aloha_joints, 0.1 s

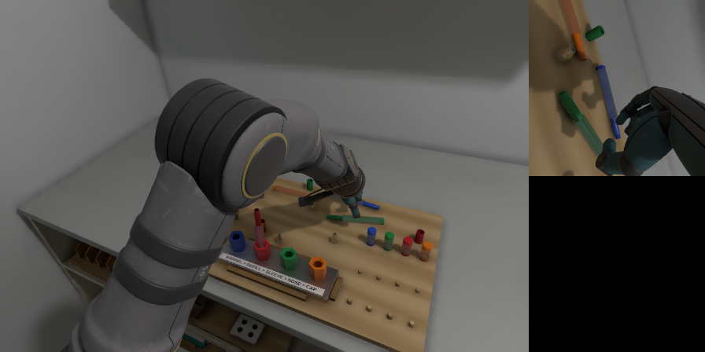R joints 27 33 18 102 -48 7 8, 581 -106 849, 10 -33 -94, 96 27 0, 13, tips 14 22 90, 15 57 92, 5 36 62. Torso joints 492. Base. Camera 23 -215 1354, 69 42 -59, 46 -89 -9
[0.467, 0.568, 0.313, 1.786, -0.836, 0.121, 0.138, 0.16, 0.014, 0.022, 0.090, 0.015, 0.057, 0.092, 0.005, 0.036, 0.062, 0.492, 0.000, 0.000, 0.000]

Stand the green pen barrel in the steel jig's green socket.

[0.446, 0.574, 0.285, 1.790, -0.842, 0.104, 0.151, 0.16, 0.014, 0.022, 0.090, 0.015, 0.057, 0.092, 0.005, 0.036, 0.062, 0.492, 0.000, 0.000, 0.000]
